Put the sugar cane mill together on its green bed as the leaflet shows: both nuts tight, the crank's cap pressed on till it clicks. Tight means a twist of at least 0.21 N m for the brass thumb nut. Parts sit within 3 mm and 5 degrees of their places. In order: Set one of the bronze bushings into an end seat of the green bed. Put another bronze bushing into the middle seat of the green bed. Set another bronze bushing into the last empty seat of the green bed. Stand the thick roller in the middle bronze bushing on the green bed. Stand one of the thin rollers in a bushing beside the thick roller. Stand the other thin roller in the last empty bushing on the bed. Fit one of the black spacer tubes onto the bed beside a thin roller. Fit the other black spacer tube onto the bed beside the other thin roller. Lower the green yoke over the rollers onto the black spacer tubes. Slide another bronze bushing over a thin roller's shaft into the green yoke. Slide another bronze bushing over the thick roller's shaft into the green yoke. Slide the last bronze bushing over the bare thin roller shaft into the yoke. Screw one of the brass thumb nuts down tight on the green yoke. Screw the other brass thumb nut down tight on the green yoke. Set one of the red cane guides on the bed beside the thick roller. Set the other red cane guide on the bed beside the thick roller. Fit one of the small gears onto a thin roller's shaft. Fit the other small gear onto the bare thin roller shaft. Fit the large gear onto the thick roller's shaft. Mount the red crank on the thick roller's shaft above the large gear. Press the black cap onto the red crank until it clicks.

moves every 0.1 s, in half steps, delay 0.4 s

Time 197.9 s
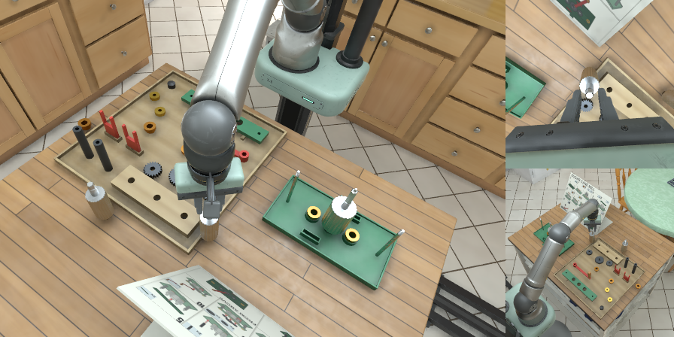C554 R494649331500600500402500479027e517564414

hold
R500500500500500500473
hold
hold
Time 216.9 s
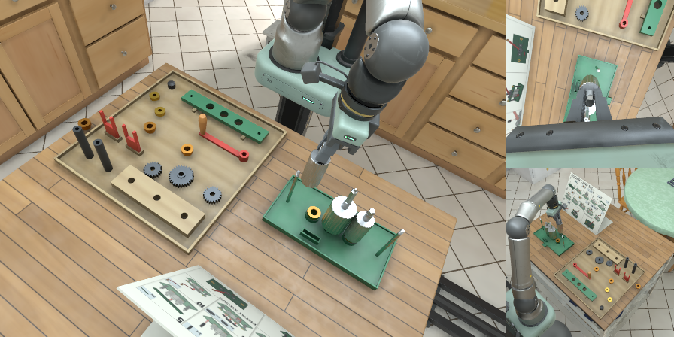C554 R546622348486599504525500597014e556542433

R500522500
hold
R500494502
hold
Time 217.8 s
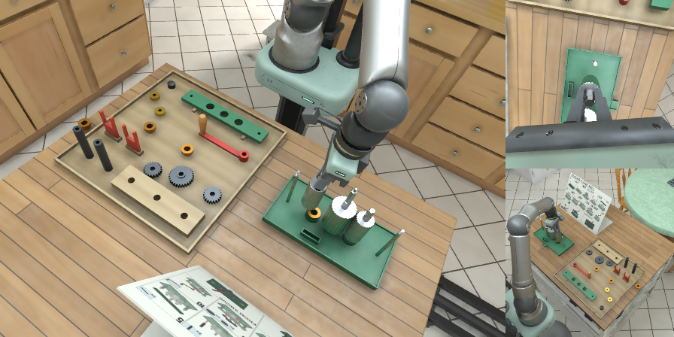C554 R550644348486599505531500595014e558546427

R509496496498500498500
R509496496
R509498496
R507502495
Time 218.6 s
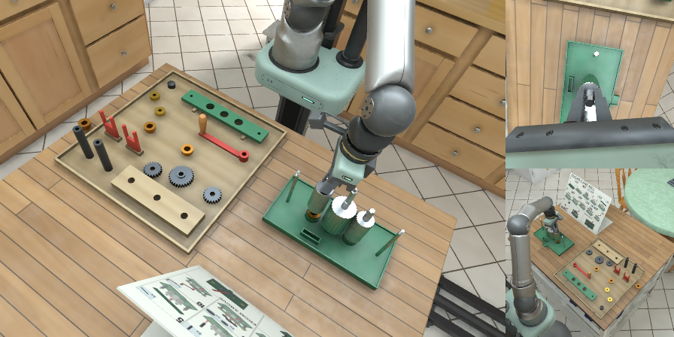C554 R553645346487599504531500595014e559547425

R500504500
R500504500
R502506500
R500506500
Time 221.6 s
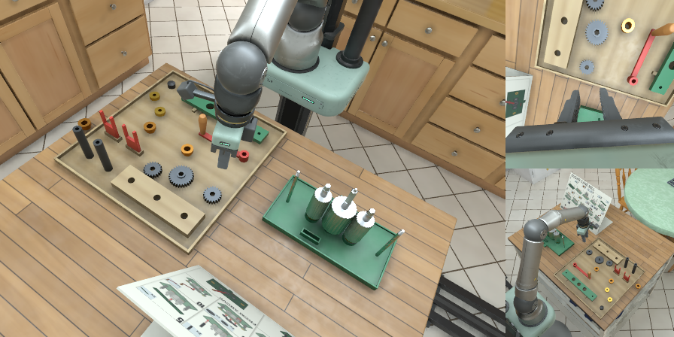C554 R497641357493600502516499599031e536544431

R398500520499492496500e439524500
R398502520498492498500e437526500
R398500522500492498500
R400500521500492498500
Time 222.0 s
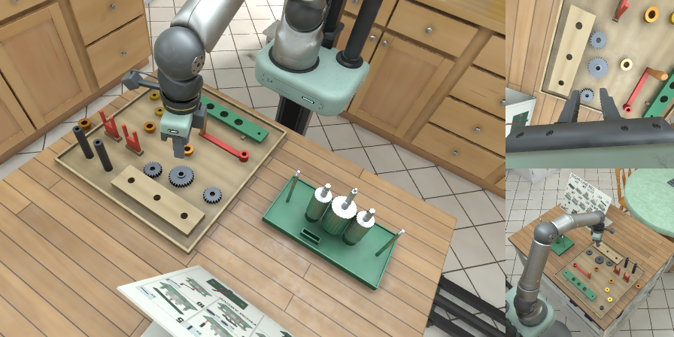C554 R474641362495600501510499600031e525547430

R400502521498492498500
R406508520498492498500
R419518516498492498500
R449530510
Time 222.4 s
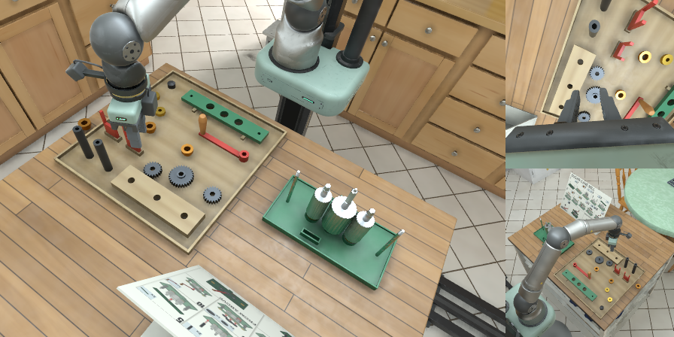C554 R451641367498600501503499600031e511553429

R479536504
R496524499
hold
hold
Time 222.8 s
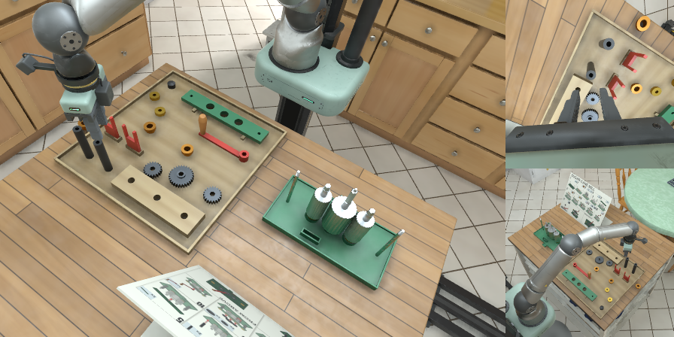C554 R431643371500600500497500600031e498563429

R500500500
R500504500
R500526500
R500550500502500500500
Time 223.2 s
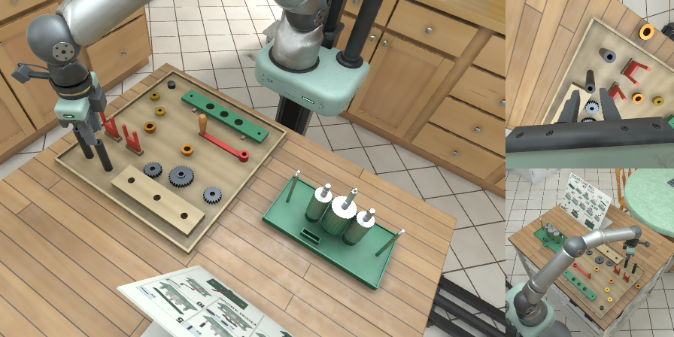C554 R428648372500600500497500600031e496566428

R500558500
R500550500
R500538500
R500528500
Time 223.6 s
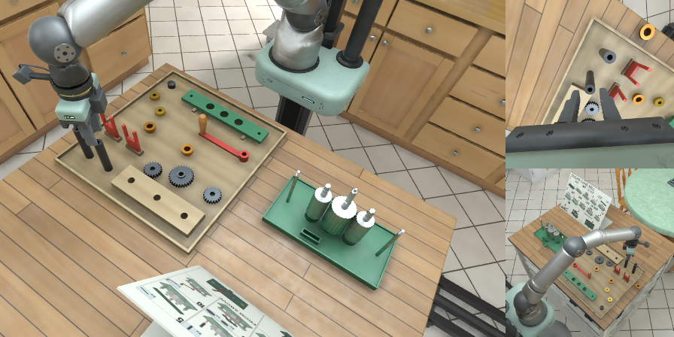C554 R428650372500600499497501600031e495566428

R500514500
hold
hold
R500500500500500500469
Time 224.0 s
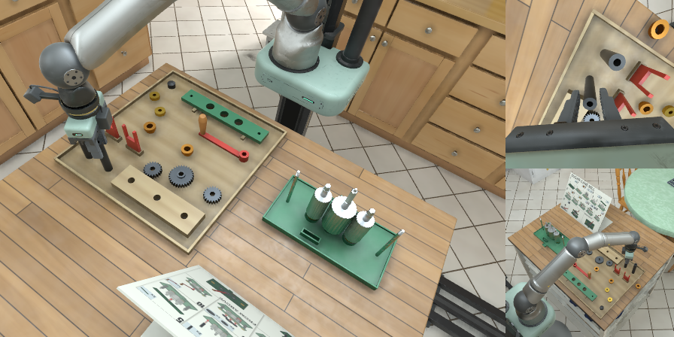C554 R428661372500600501497499600031e494570425

hold
hold
hold
hold
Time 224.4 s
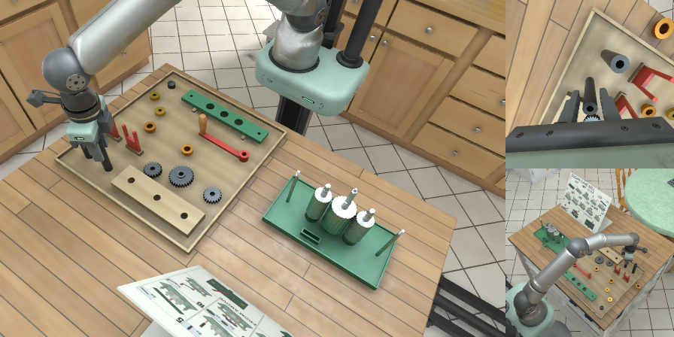C554 R428663372500600500497500600031e493571425

hold
R504468499
R511436496
R533416490
R555414482
R565412480
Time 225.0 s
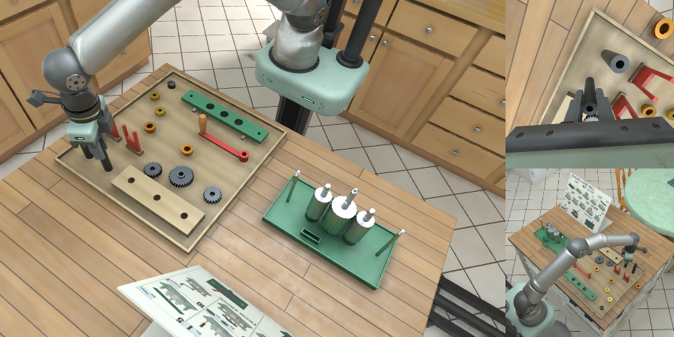C554 R428662372500600500497499600019e493571425

R569414479
R569418479
R569420479
R576428477
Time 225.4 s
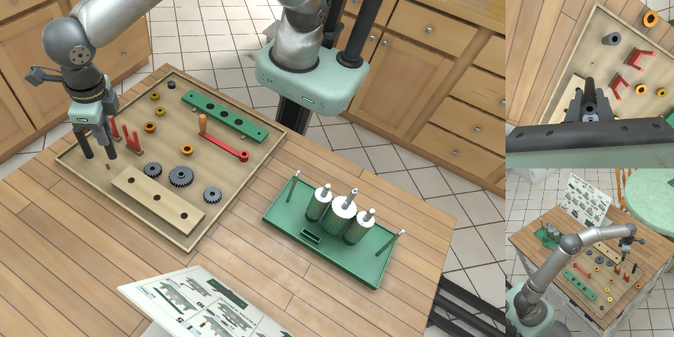C554 R437644369499600500497500600019e500562427

R587442475
R595468472
R600488469
R604498468
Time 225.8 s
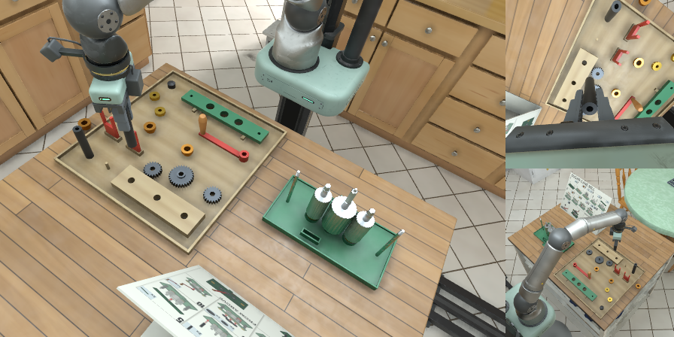C554 R452626364499600500497500600019e511553430

R604500468
R604498468
R604500468
R604498468
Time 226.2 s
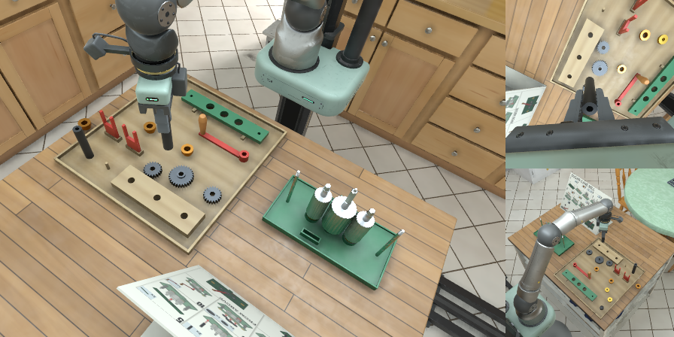C554 R474621358499600501497499600019e522547432

R604498470
R604500468
R606500468
R606498468
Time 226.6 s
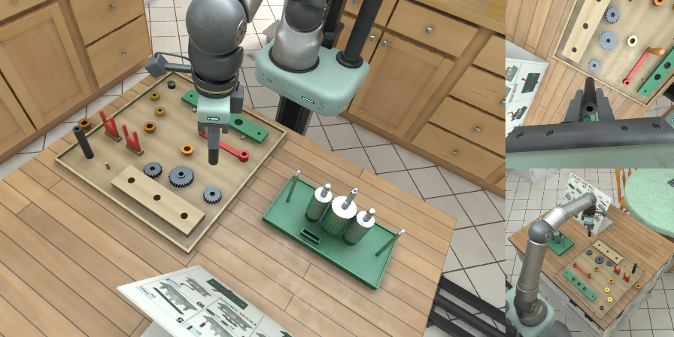C554 R497621351499600501497499600019e531544432

R604498468
R604500468
R604500468
R604500470
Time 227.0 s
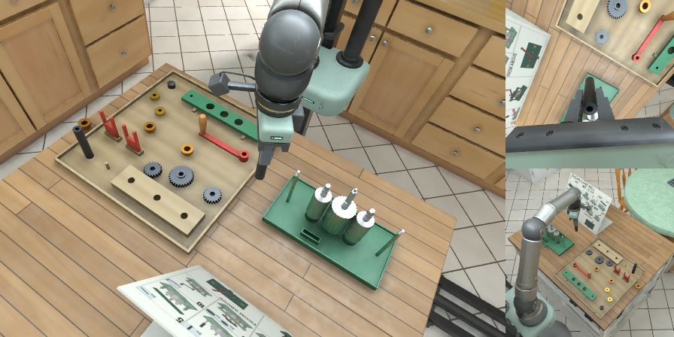C554 R520621344499600501497499600019e539544430

R604500470
R604498468
R604500468
R604500468
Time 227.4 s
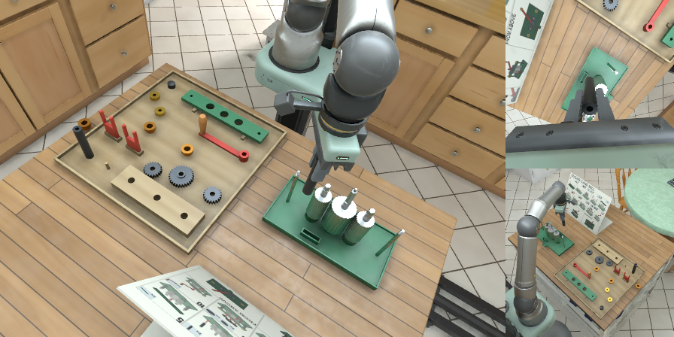C554 R541621338500600501497499600019e547546426

R604500470
R600504471
R587512475
R557524483
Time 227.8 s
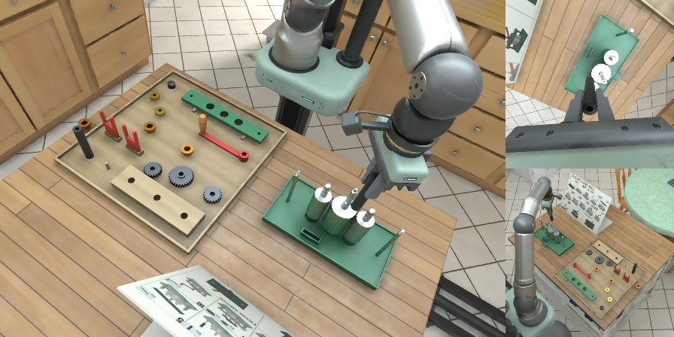C554 R567621330499600501497499600019e556551420

R528530491
R509520498
hold
R500498500
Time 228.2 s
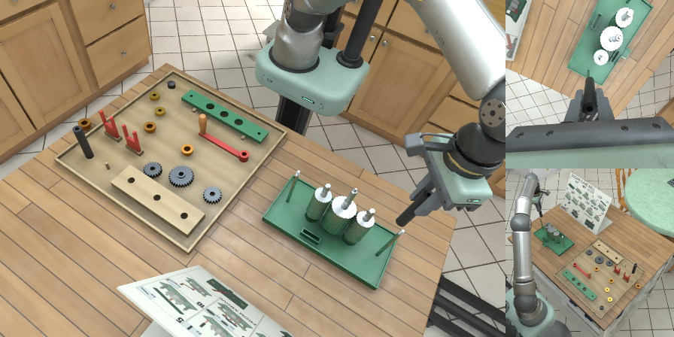C554 R587623324499600501497499600019e565560412

hold
R500500500
R500504500
R500506500
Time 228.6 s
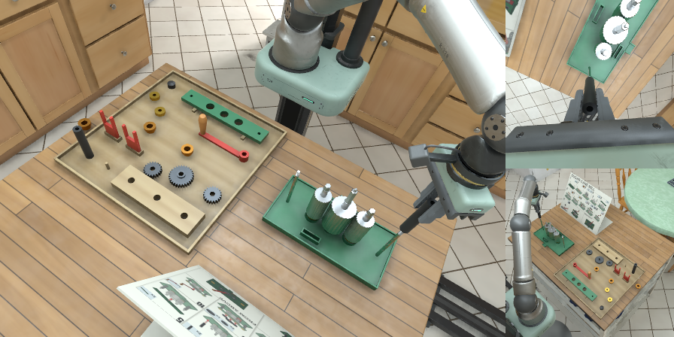C554 R589627323500600500497500600019e567563410

R500508500
R500506500
R500508500
R500508500
R500506500
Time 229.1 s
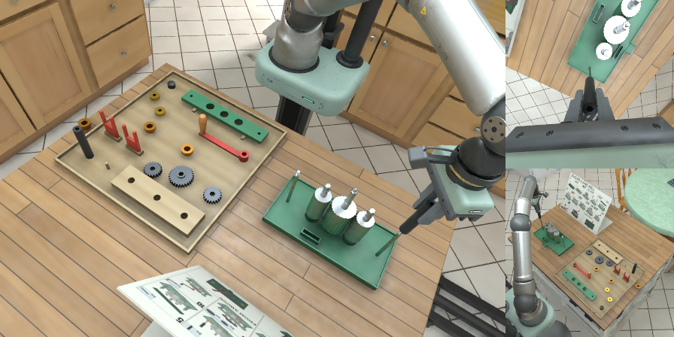C554 R589628323500600500497499600019e567563410

R500506500
hold
hold
hold
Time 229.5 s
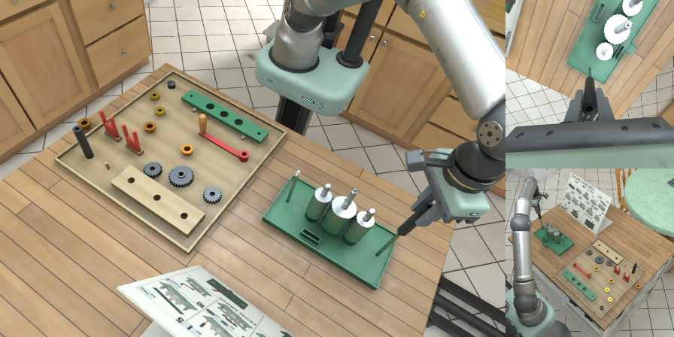C554 R589630323500600500497500600019e567563410

R500522500
R500546500
R500556500
R500552502498500500500
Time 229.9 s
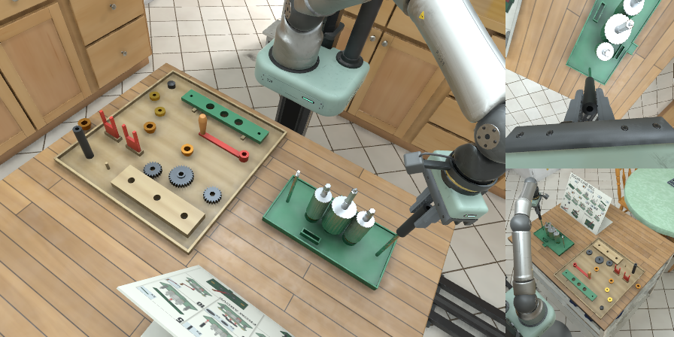C554 R589631323500600500497500600019e567563410

R500552502
R500552500
R500552500
R500550500
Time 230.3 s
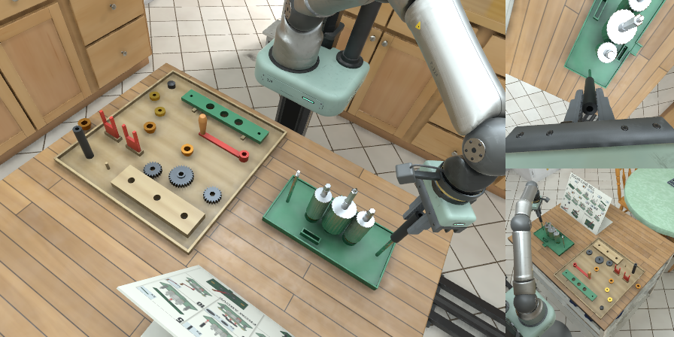C554 R589639323500600501497499600019e568564409

R500546500
R498540500
R498528500
R500518500
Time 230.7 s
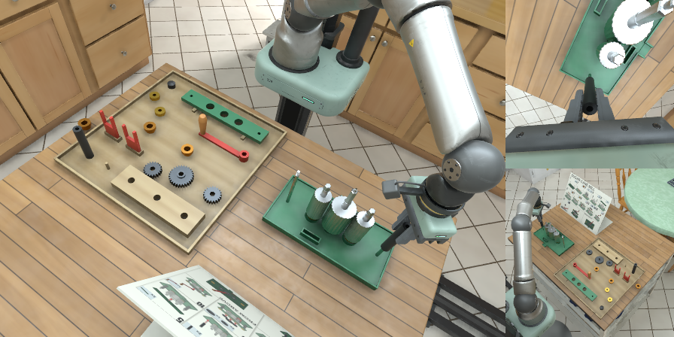C554 R589651323500600500497500600019e568566408

R500508500
hold
hold
R500502500500500500512
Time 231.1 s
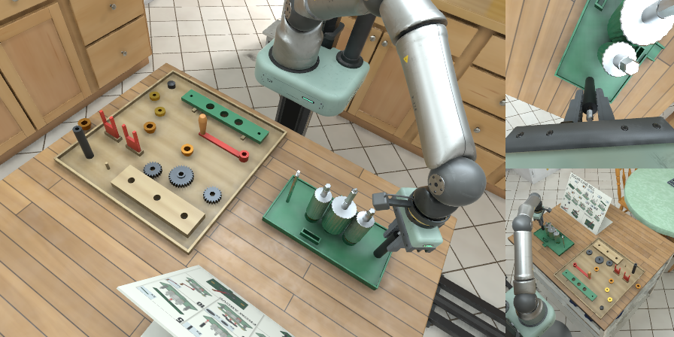C554 R589660323500600500497500600019e569569405

hold
hold
hold
hold
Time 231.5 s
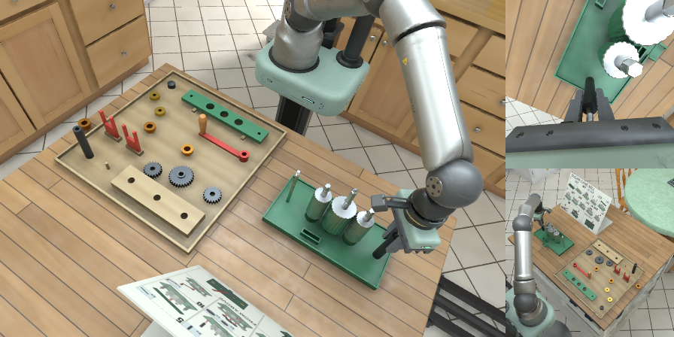C554 R589661323500600500497500600019e569570405

hold
R498468502
R495436503
R487412505
R476402505
R468398508
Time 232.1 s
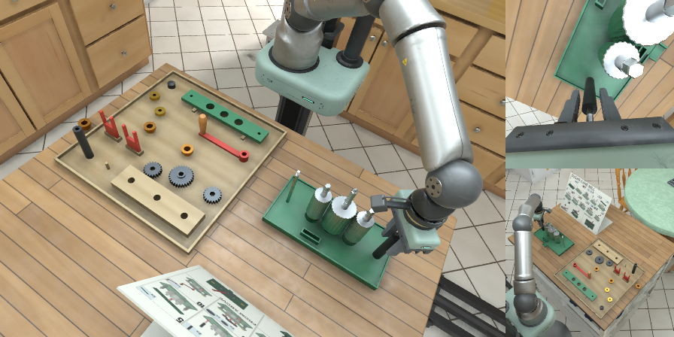C554 R589661323500600500497500600031e569570405

R461406512
R437436520
R412468529502500500500e453462531
R400490533
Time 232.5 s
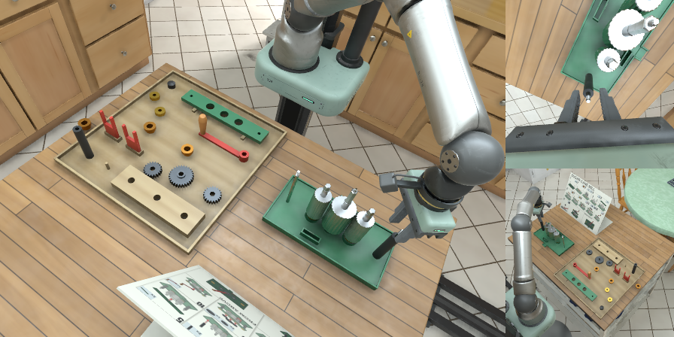C554 R586643324500600499497501600031e566563410

R400498533
R400500533
R397500534
R397500534
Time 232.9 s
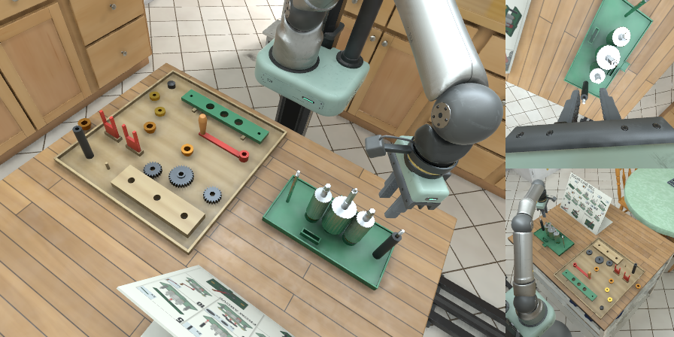C554 R572628328500600500497500600031e559554417

R400498533
R398500532
R397500534
R397500534
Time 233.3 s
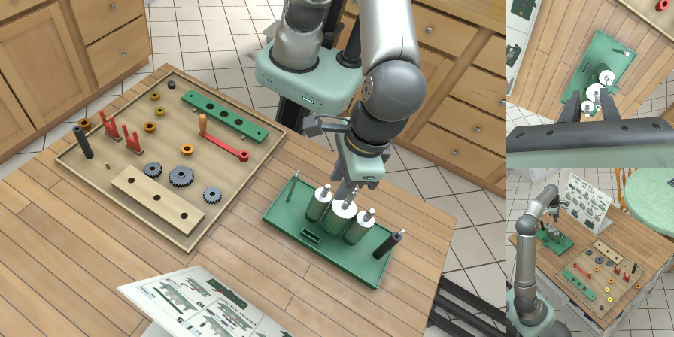C554 R550628336500600500497500600031e550548424

R398500532
R398500532
R400498533
R400498533
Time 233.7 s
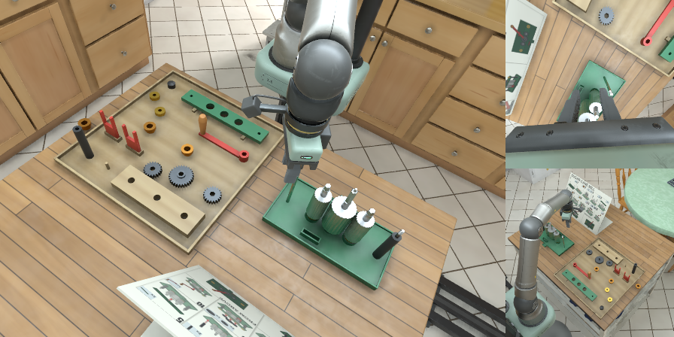C554 R527628343500600500497500600031e542544429

R398500532
R397500534
R397500534
R398500532
